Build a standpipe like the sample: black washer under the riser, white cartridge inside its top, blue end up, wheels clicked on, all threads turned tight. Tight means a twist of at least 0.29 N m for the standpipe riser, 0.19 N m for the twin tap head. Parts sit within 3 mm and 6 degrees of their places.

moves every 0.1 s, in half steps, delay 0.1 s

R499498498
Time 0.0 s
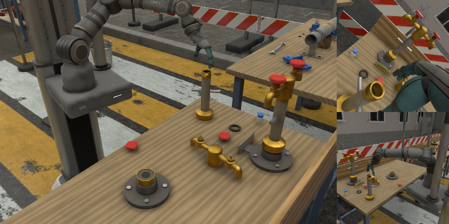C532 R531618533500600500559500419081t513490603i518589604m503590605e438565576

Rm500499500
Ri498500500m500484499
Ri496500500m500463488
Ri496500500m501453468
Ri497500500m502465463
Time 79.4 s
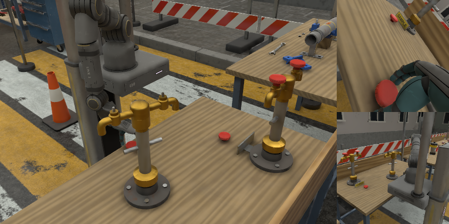C532 R459676476500600500596500471060t513503605i518576605m503576605e433552493

Ri500496500m500495500
Rt500504500i500496500m500495500
Rt500504500i500495500m500495500
Rt500504500m500495500
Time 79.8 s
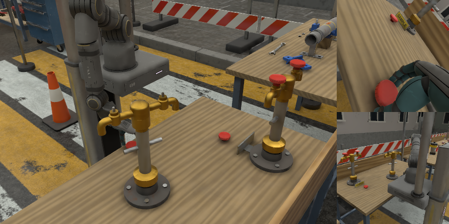C532 R459676476500600500596500471051t513507605i518571605m503570605e433552493

Rt500504500i500495500m500495500
Rt500504500i500495500m500495500
Rt500504500i500495500m500495500
Rt500501500i500499500m500499500
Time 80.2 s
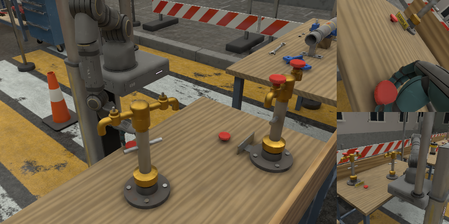C532 R459676476500600500596500471042t513510605i518566606m503564606e433552493

Rt500505499i500498499m500499499
Rt500510499i500495499m500498499
R502496499t500510499
R502478499t500510499i500493499m500496499
R502454495
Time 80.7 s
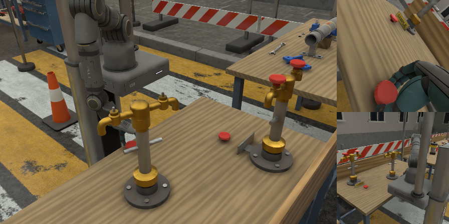C532 R459676476500600500596500471041t513511605i518565605m503564605e433552493

R507422485500504500500t501510499
R512398470500512500500
R518386457501532502500
R525386446500552500500
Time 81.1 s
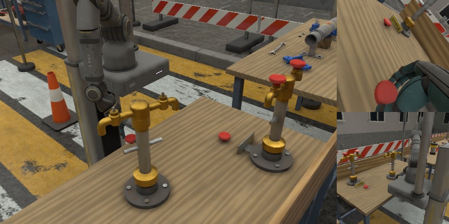C532 R460665474500600499595500469040t513511605i518565605m503564605e436543500

R531386439500572500500
R534388438500586500500
R538386443500596500500
R540386448499602498500
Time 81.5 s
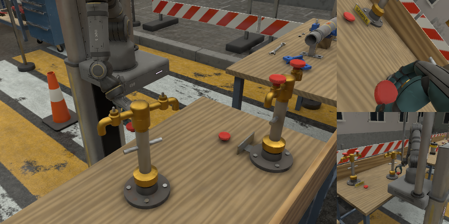C532 R465645464499600500576500435040t513511605i518565605m503564605e443529516

R543386454499606498500
R545386460499608498500
R547384465500608500500
R548380469500608500500
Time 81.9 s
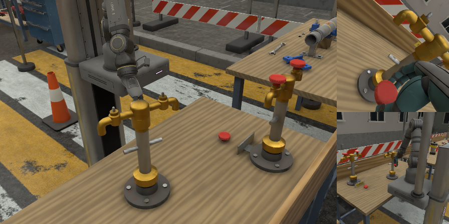C532 R472625455500600500523500403040t513511605i518565605m503564605e448522533

R549378471500604500500
R549380471500598500500
R550384468501588502500
R552386461501576502500
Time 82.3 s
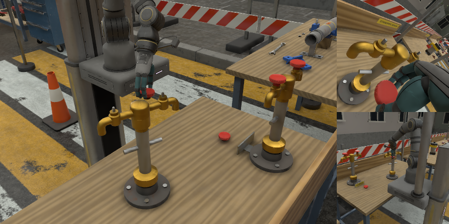C532 R481604450501600500460500408040t513511605i518565605m503564605e451522535

R550396445501556502500e535534418
R543414428501536502500
R532456422501520502500
R519494426
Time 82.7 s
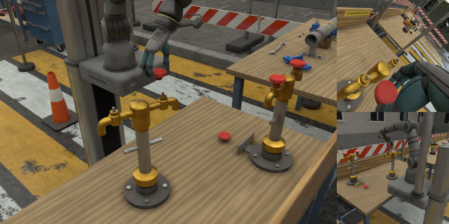C532 R490585441500600500429500429040t513511605i518565605m503564605e457527522

R509512450
R503510473
hold
hold
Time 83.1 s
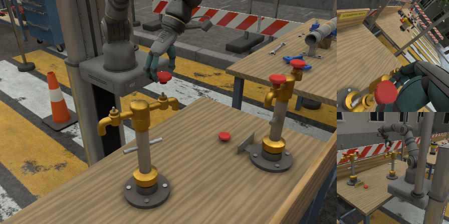C532 R493584432500600500426500432040t513511605i518565605m503564605e462533513

hold
R496518501
R494536500
R494542500
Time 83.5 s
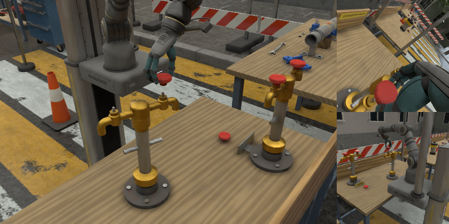C532 R492586432500600500427500432040t513511605i518565605m503564605e462533513

R497536499
R500530500
R500526500
R500518500
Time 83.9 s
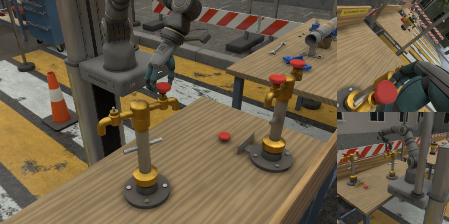C532 R492593432500600500427500432040t513511605i518565605m503564605e462534512

hold
hold
hold
Rt501505500i499497500m500498500
Rt500499500i500499500m500499500
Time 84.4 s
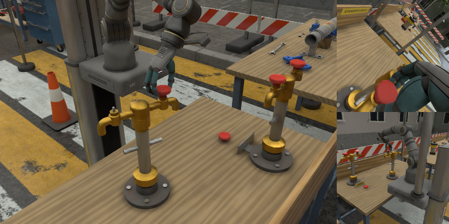C532 R492594432500600500427500432040t513511605i518565605m503564605e462534512

Ri500501500m500501500
Rt500499500i500502500m500502500
Rt500498500i500503500m500503500
Rt500497500i500503500m500503500
Rt500492500i500508500m500510500
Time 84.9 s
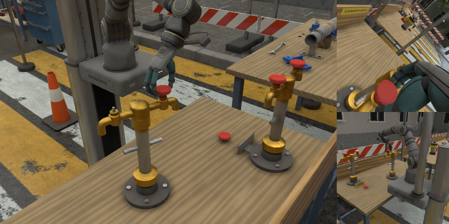C532 R492594432500600500427500432045t513509605i518567605m503566605e462534512

Rt500494500
hold
Rt500499500i500502500
R500490500
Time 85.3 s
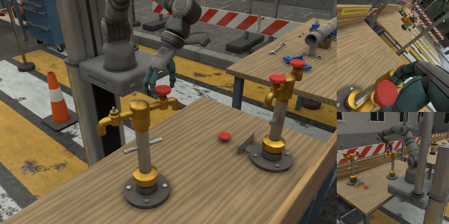C532 R492594432500600500427500432060t513503605i518575605m503575605e462534512

R503474501i500501500
R512468508
R523474517
R535488525
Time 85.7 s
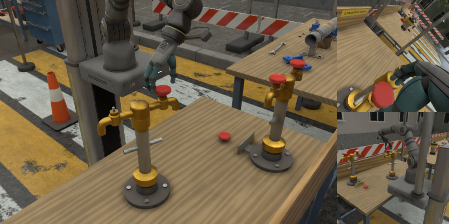C532 R493591433500600500427500432060t513502605i518575605m503576605e462534513

R540498528
R533506524
R518512514
R507516506
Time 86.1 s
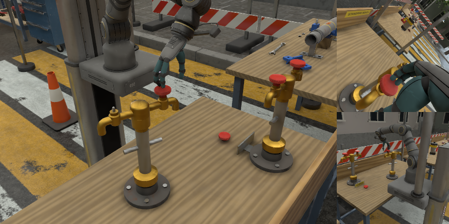C532 R499590437499600500427500432060t513502605i518576605m503576605e464533514

R503520501
R503526501
R503532501
R502540499
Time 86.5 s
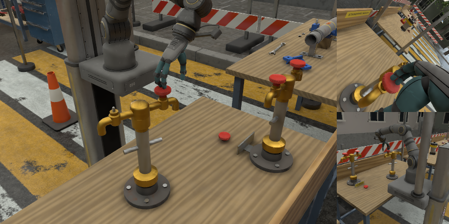C532 R500591438499600498427498432062t513502605i518576605m503577604e464533514

R502544499m501499502
R502548499i500498501m501498502
hold
R501546497511500494500i499497501m500497503
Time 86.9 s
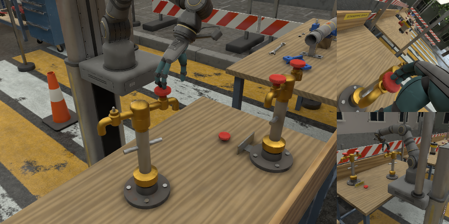C532 R500592438497600495427495432063t513502605i518578605m503578604e465533515

hold
Ri499496501m500496503
hold
R500532496i499496501m501495504
R499508496i499495501
R504480500
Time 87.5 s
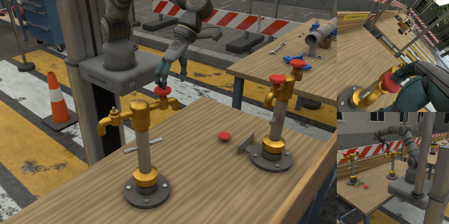C532 R500592438496600494427494432062t513502605i518577605m503577604e465534515

R518452513m501496503
R542452531506498493500i500501500
R564482557503494497500i501503500m500501499e512496510
R582530570501488497500i501503499m499503498
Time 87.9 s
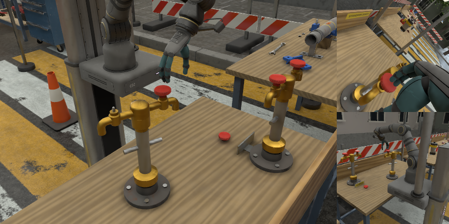C532 R503586440499600499427499432058t513502605i517573606m504573608e465533516

R585564573502482499500
R582584570500478500500
R573596564500474500500
R566604561502470499500
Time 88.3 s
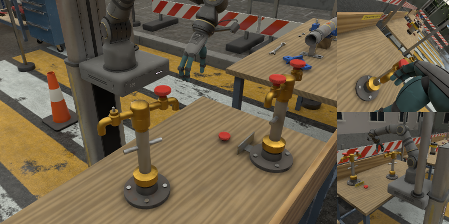C532 R517595452499600500433499425060t513502605i518576605m503575606e469533518

R560608558502468499500
R558612557502466499500
R555612556499466498500e533526490
R553614557499466498500
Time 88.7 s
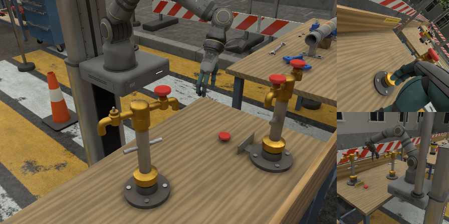C532 R528613463499600500449500414061t513502605i518576605m503576606e474536518

R552614558499466498500
R552614559502466499500
R550614560502468499500
R548614559502470499500
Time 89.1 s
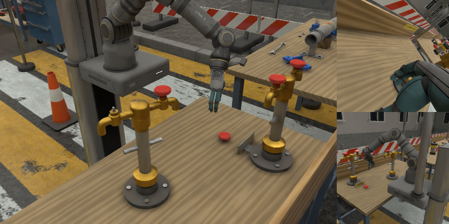C532 R538634473500600500467499405061t513502605i518576605m503576606e482542516

R547614557499472498500
R543610552499476498500e552566502
R535602542499480498500
R521580528500488500500
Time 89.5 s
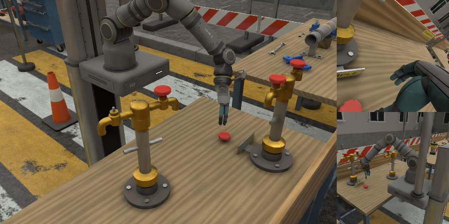C532 R546654483500600500484500401061t513502605i518576605m503576606e492553517

R510546515
hold
R500502500
hold
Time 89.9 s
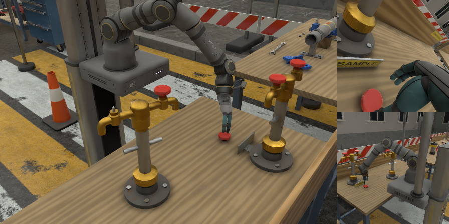C532 R549664487499600500489500401061t513502605i518576605m503576606e496560517

hold
R498524501
R500548504
R500566504
R501564502
